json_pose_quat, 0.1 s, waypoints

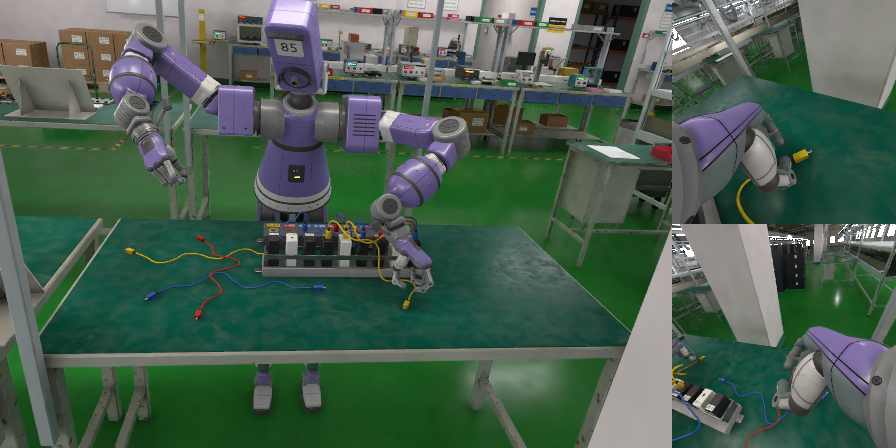R 406 -291 267, -5 63 -77, 100 3 -3, 9, tips 17 30 107, 18 64 108, 6 44 74, -10 40 66. L 539 273 34, 21 -12 -97, -48 -88 0, 11, tips 17 -29 106, 18 -65 108, 7 -44 74, -10 -40 66. Base. Camera 1596 -89 692, -90 14 -40, 12 99 7
{"right": {"position": [0.406, -0.291, 0.267], "rotation": [0.252, -0.659, -0.673, -0.223], "gripper": 0.009, "thumb": [0.017, 0.030, 0.107], "index": [0.018, 0.064, 0.108], "middle": [0.006, 0.044, 0.074], "ring": [-0.010, 0.040, 0.066]}, "left": {"position": [0.539, 0.273, 0.034], "rotation": [0.032, 0.962, -0.244, 0.119], "gripper": 0.011, "thumb": [0.017, -0.029, 0.106], "index": [0.018, -0.065, 0.108], "middle": [0.007, -0.044, 0.074], "ring": [-0.010, -0.040, 0.066]}, "base": [0.000, 0.000, 0.000]}

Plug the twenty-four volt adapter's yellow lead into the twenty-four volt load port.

{"right": {"gripper": 0.008, "thumb": [0.018, 0.030, 0.107], "middle": [0.006, 0.043, 0.073], "ring": [-0.010, 0.040, 0.065]}, "left": {"position": [0.553, 0.266, 0.009], "gripper": 0.009, "index": [0.017, -0.065, 0.108], "ring": [-0.010, -0.040, 0.065]}, "base": [0.000, 0.000, 0.001]}
